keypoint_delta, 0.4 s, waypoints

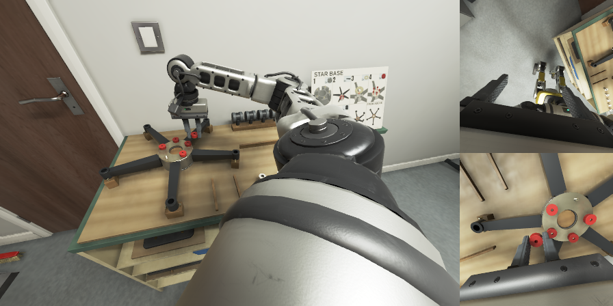R -127 315 452, 0 100 0, -100 0 -4, 25. L -338 -35 -159, 0 100 0, 50 0 87, 110. Base. Head -60 42. Camera 451, 0 67 74, 100 0 0

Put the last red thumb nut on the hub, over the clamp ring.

R415518465468501514530501488 L500500500 B500500500 E501500
